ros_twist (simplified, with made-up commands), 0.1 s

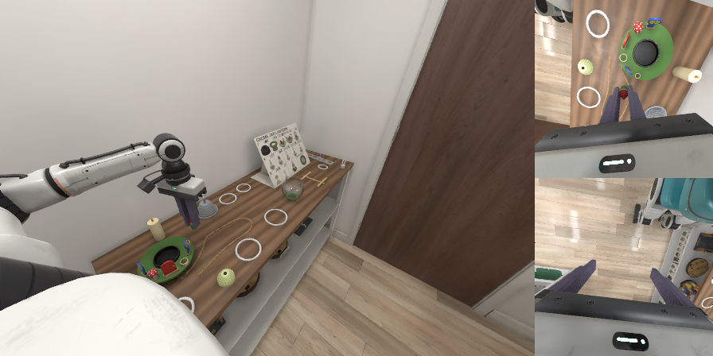R 294 -304 377, 0 0 -100, 0 100 0, 128. L 299 511 162, 0 0 -100, -38 93 0, 18. Base. Head 40 32. Camera 137 58 591, 65 55 -53, 64 -77 0

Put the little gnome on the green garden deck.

right_twist: {linear: {x: 0.000, y: 0.000, z: 0.000}, angular: {x: 0.00, y: 0.00, z: 0.00}}
right_gripper: {position: 0.128}
left_twist: {linear: {x: 0.000, y: 0.000, z: 0.000}, angular: {x: 0.00, y: 0.00, z: 0.00}}
left_gripper: {position: 0.000}
cmd_vel: {linear: {x: -0.125, y: 0.000}, angular: {z: 0.01}}
head: {pan: 0.00, tilt: 0.00}
